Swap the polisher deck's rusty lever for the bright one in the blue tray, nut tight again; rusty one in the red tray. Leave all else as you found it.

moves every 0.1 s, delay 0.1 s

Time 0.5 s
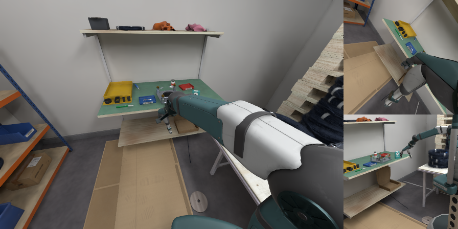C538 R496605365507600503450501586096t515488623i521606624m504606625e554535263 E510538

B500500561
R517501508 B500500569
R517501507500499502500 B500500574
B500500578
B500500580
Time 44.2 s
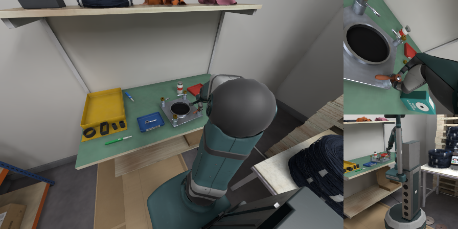C546 R549626392521598502491500600010t515528624i515562625m506544569e531532287 E474546

R500485500m500500497
R500482500
R501480507
R503480519m500500497
R506487533
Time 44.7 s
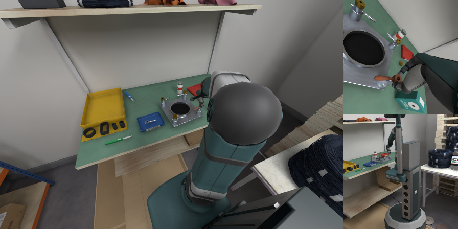C546 R549617393521598502491500600010t515528624i516562625m506544565e530532284 E474546

R509499544
R510508550
R510511552
R510512552
R510512552
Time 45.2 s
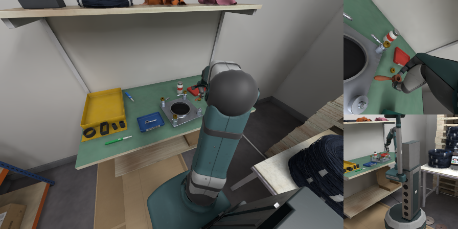C546 R553616415521598501491501600010t515528624i516562625m506544563e534536304 E474546

R510512552
R509511552
R509511552
R510512552
R510512552
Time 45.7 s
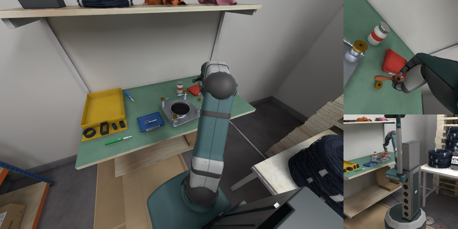C546 R558621442520598501491501600010t515528624i516562625m506544563e539549329 E474546

R510512552
R509513548
R507516540
R505517526
R502516512
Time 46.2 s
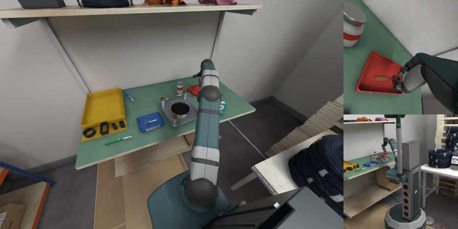C546 R563627467520598501491501600010t515528624i516562625m506544563e543577351 E474546

R501511504
hold
hold
hold
hold
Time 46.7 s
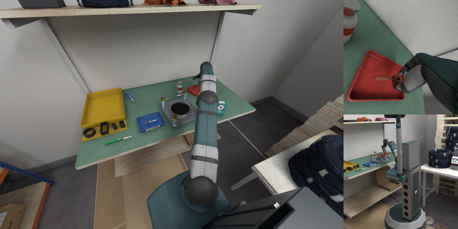C546 R563632471521598502491500600010t515528624i516562625m506544563e543583354 E474546

hold
R500505499
R500510499
R500515500
R500519500
